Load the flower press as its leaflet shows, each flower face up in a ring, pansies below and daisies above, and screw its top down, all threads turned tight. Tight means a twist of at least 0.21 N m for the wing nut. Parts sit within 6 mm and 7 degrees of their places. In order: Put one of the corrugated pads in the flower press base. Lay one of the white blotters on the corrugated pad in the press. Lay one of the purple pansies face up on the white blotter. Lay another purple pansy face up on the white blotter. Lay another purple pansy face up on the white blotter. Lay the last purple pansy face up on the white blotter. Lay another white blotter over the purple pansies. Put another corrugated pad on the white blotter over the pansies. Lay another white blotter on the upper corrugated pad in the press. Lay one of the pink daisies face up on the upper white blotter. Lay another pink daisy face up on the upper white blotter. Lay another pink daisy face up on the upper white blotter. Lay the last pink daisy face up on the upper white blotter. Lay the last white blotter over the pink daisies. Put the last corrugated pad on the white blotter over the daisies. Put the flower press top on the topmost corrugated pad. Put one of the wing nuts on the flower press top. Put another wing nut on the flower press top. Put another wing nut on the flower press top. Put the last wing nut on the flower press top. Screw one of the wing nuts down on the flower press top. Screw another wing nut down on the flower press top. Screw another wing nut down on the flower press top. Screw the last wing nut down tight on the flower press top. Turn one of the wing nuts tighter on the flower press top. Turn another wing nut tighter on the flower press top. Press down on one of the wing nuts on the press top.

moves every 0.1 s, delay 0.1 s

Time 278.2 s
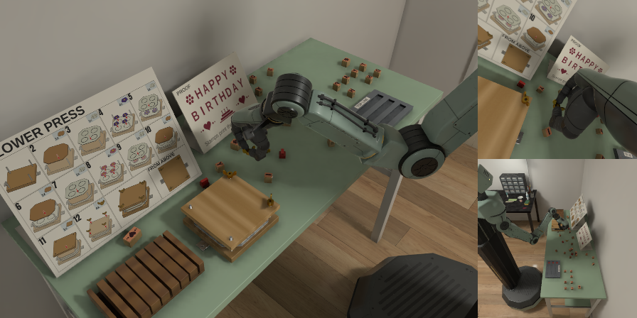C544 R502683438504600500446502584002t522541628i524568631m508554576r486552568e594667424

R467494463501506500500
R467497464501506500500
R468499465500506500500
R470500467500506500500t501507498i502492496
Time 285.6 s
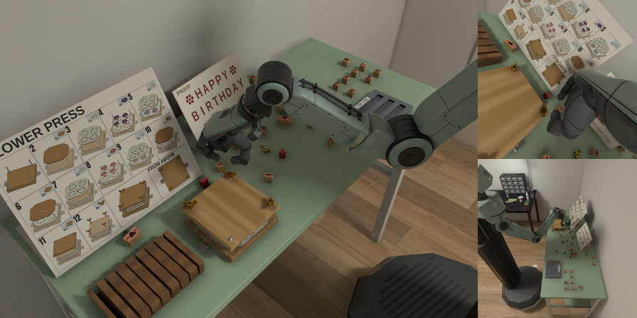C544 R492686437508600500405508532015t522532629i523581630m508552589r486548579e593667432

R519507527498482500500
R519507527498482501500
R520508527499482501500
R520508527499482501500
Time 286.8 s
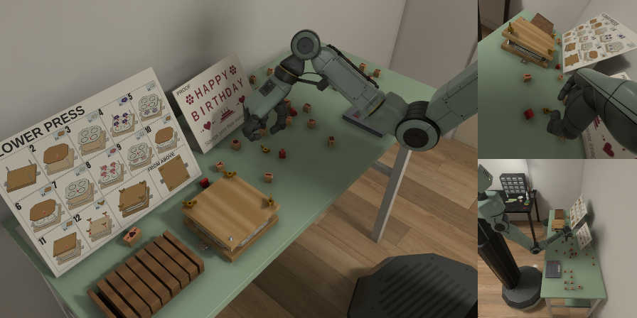C544 R518695471500600500415500447015t522532629i523581630m508552589r486548579e609673455

R506500507499487501500
R499504502500492500500
R495508499500497500500
R496507498
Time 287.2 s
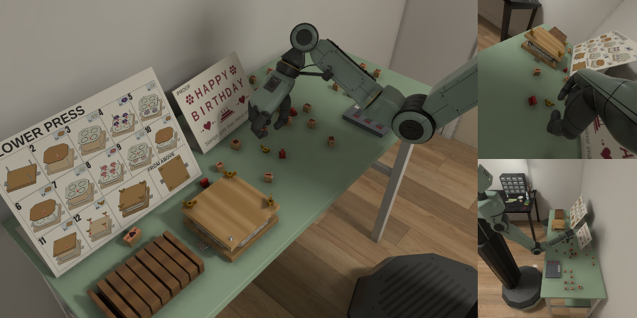C544 R519695474499600499425498434015t522532629i523581630m508552589r486548579e608671458

hold
hold
hold
hold
R496506493500496500500
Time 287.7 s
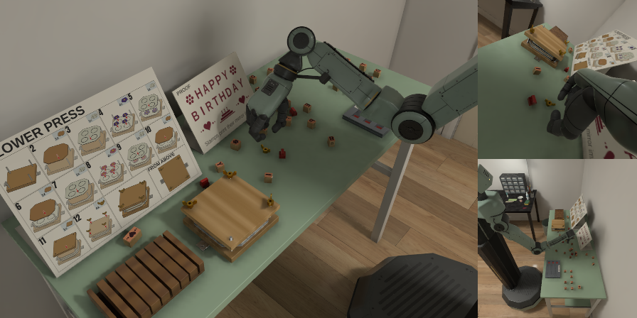C544 R518697473499600499425498434015t522532629i523581630m508552589r486548579e608671458

R493513487500492500500
R494518488500493500500
R496519492500496500500
R499517496500498500500
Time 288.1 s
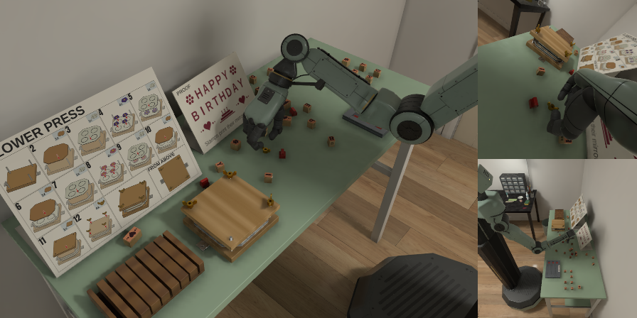C544 R516703469499600499432498427015t522532629i523581630m508552589r486548579e606671456

R500514499
R501508500
hold
hold
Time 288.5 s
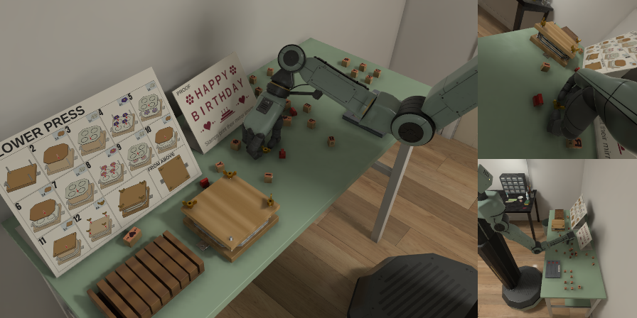C544 R516708468499600498432498426015t522532628i523580630m508552589r486548579e607671456

Rt500503500i500497500
Rt500504500i500496500
Rt500504500
Rt500503500i500496500
Ri500496500
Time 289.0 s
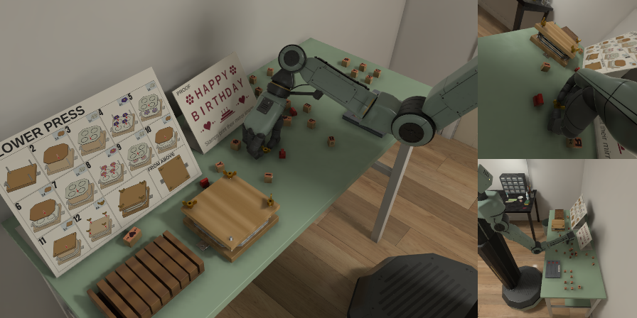C544 R516708468499600499432498426009t522536628i523577630m508552589r486548579e607671456

Rt500502500
Rt500502500i501496500
Rt500502500i501496500
Rt500502500i501496501
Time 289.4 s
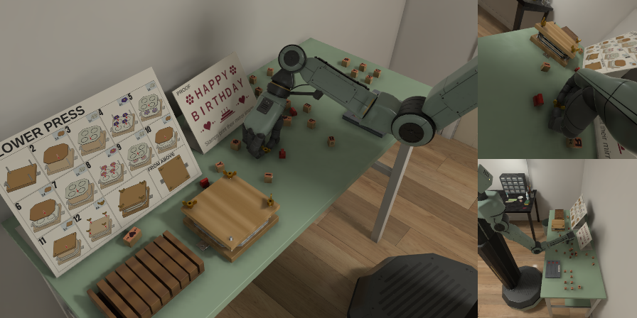C544 R516708468499600499432498426005t522539628i524573630m508552589r486548579e607671456

Rt500502500i500496501
Rt500499500i499500500
Rt500502498i500498498m500500498r500500498
Rt501505497i501496497m500500496r500500496
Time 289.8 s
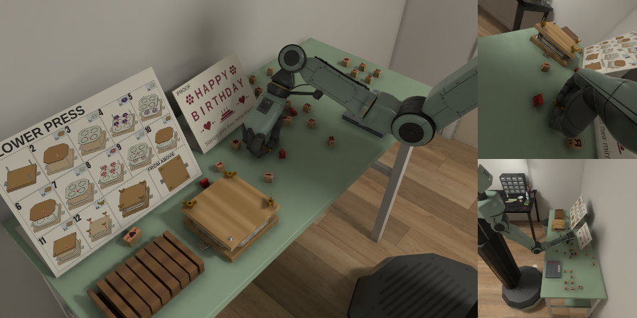C544 R516708468499600499432498426003t522539629i524570631m508552589r486548579e607671456

Rt501507497i501495497
R500498500i501495498m500500496r500500496
R500496500t500504499i500496499m500500496r500500497
R499493500m500500496r500500497
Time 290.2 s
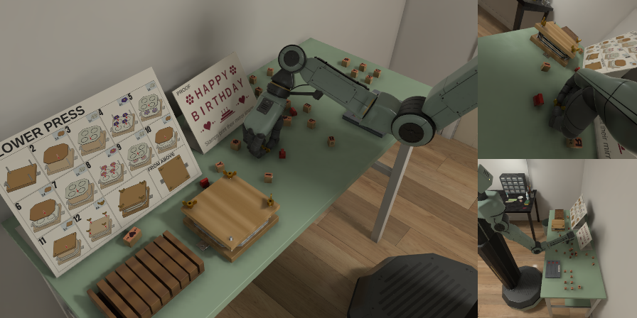C544 R516708468499600499432498426001t523541627i525570629m508552585r486548575e607671456

R500490500m500500496r500501497
R500487500t500504499i501495498m500500496r500501497
R500485500
R500486500m500500497r500501497
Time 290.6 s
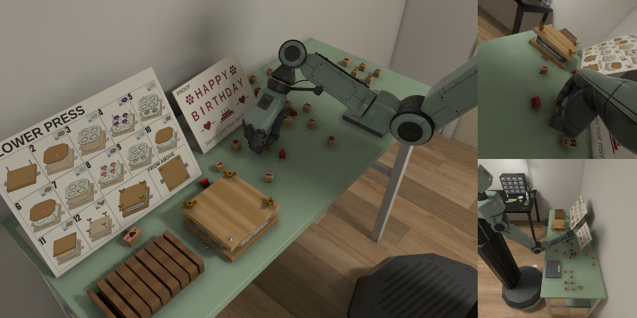C544 R516703468499600499432498426001t523541628i524570630m508552579r486549571e606671456

R500490500
R500494500m500501498r500501498
R500497500
Rm500502499r500501499
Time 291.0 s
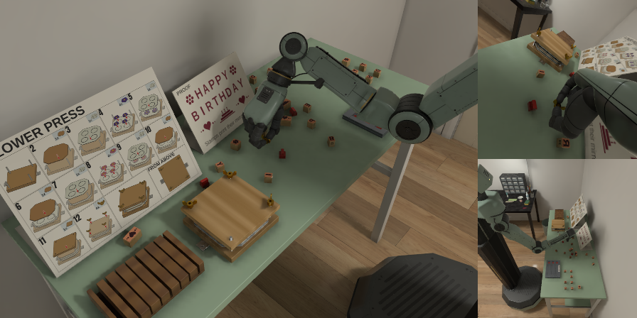C544 R516699468499600499432498426001t522540628i524569630m508553577r486550568e605670457

hold
hold
R498494486500503500500
R495488471499506500500
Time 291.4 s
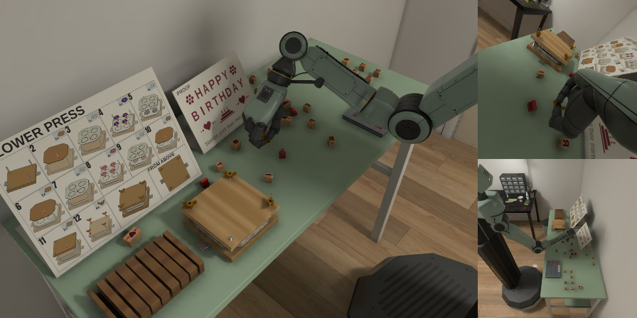C544 R516698466499600498431498428002t522540628i524569630m508554576r486551568e605670456

R493484459499508500500
R492482453500510501500t500506498i501494497
R492481450500511501500i501493497
R491482450499511500500t500507498
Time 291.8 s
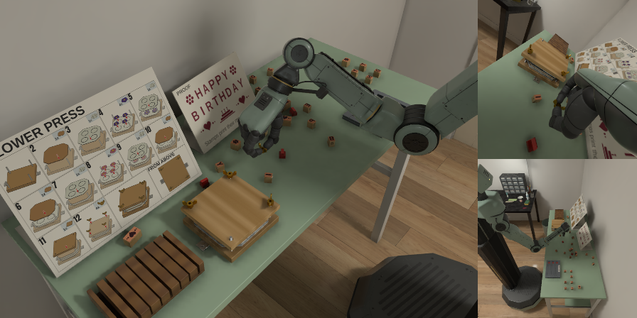C544 R512690446498600498421498438002t522541628i524569630m508554576r486551568e607673446

R489485449498511500500t501507498
R487489449499511501500
R485492449499511501500
R484494448499511500500
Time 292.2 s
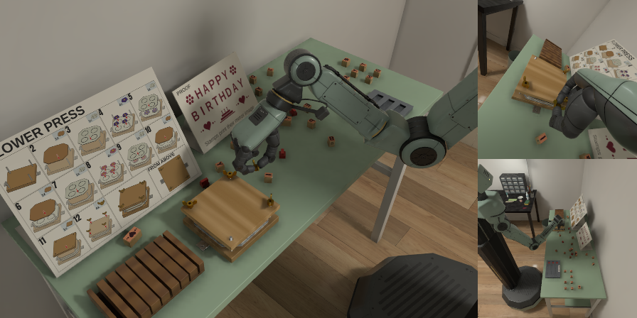C544 R507686427498600498413497451002t522541628i524569631m508554576r486551568e606674439

R483496449499511500500
R482497449500511501500
R482498449500512501500
R483498450500512501500
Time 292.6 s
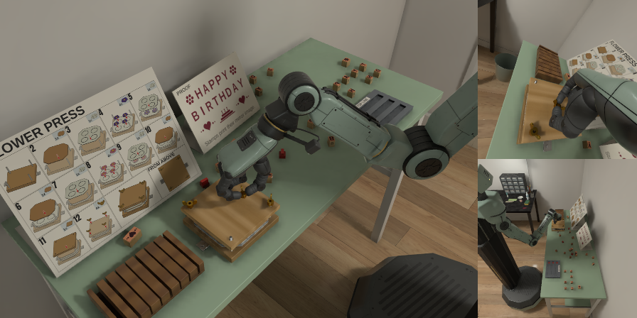C544 R500684404498600497406497467002t522541629i524569631m508554576r486551568e602672428

R486498458500512501500
R490500469500512501500
R495507484499508501500
R498513495499503501500
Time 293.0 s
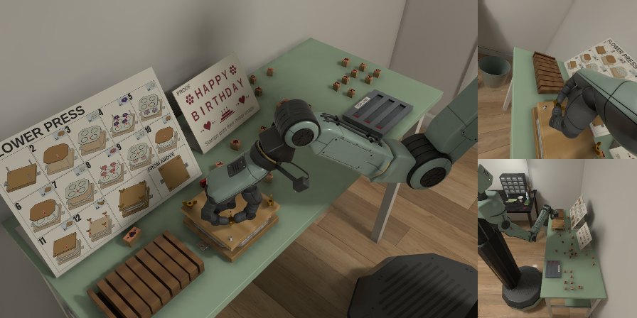C544 R494685387497600497401497485002t522541629i524569631m508554576r486551568e599669417

R500510501500501501500
hold
hold
hold
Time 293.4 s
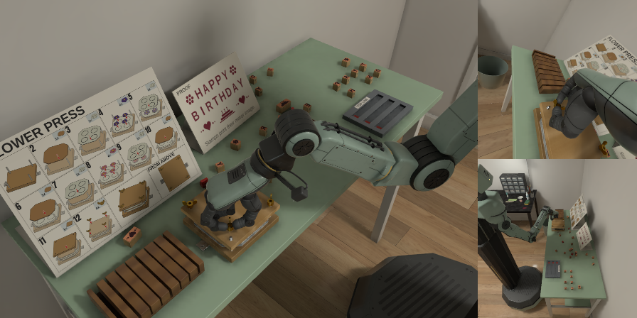C544 R494687387496600498401496486002t522541629i524569631m508554576r486551568e600670417

R500500500i502492496
hold
hold
R501503496501500503500
R502506493502500505500
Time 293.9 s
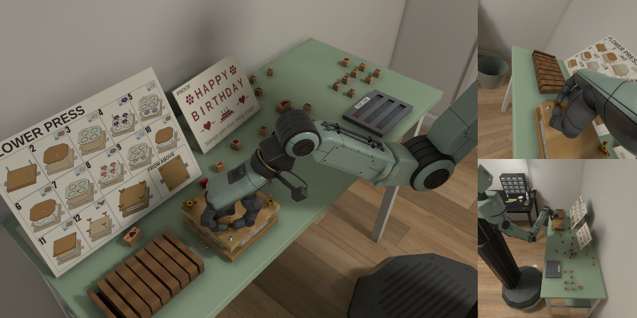C544 R494687387495600498401495486002t522541629i525569631m508554576r486551568e601670417

R502507493501500504500
R501505496
R500505498
R499504500
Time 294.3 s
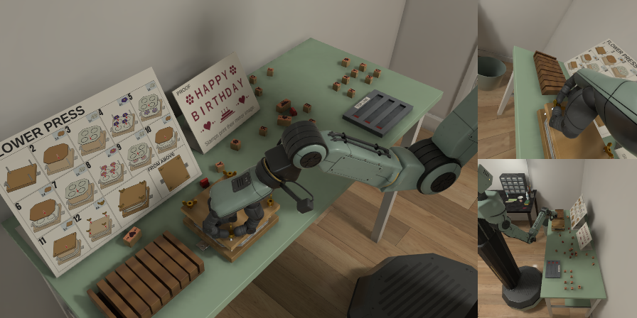C544 R494690384491600499401491486002t522541629i525569631m508554576r486551568e603672417

R500503501
R500502501
R500501500
R500500499
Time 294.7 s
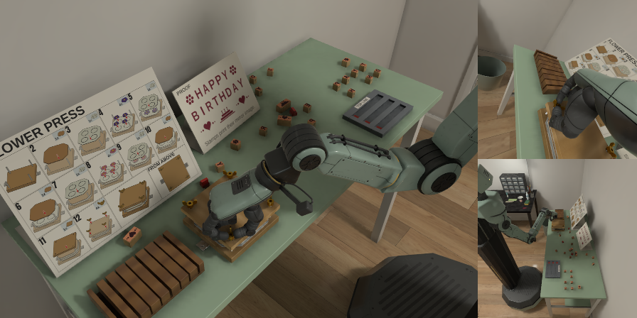C544 R494691385491600499401491486002t522541629i525569631m508554576r486551568e604672417

hold
R501500499
hold
R501501500
hold
R500502500
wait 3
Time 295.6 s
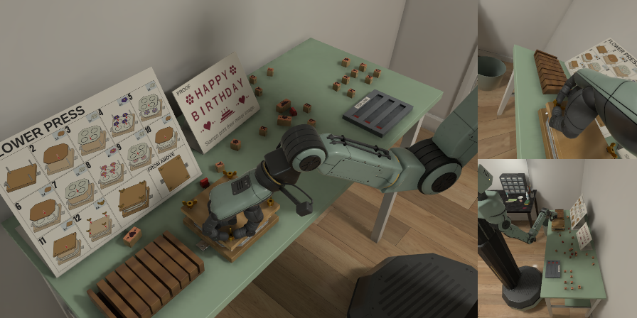C544 R494692384491600499401491486002t522541629i525569631m508554576r486551568e604672417

Rt500503499i500496498
Rt500501500i500499500
Rt500499500i500501500
hold
Rt500499500i500501500
R500501500t500498500i500501500
Rt500494501i499505500m500500501r500500501
Rt501490501i499511499m500499506r500498506
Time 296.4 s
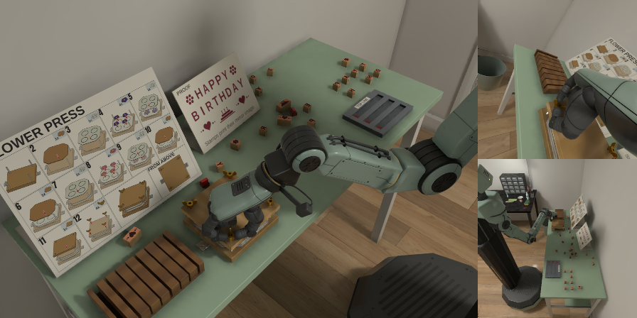C544 R494692384491600499401491486006t522538629i525572631m508555576r486551568e604672417

Rt500493500i498509500m500500507r500499506
Rt500498499i499505500m500500507r500499506
Ri499500500m500500507r500499506
Rr500499506
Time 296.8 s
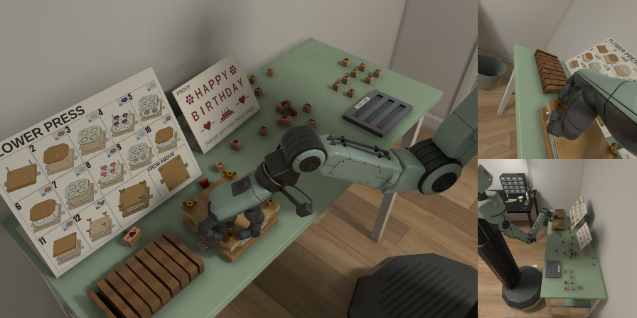C544 R494692384491600499401491486016t522532629i523581631m508554585r486550575e604672417

R500493500m500499505r500499504
R500483500
R500473500r500500501
R500467500
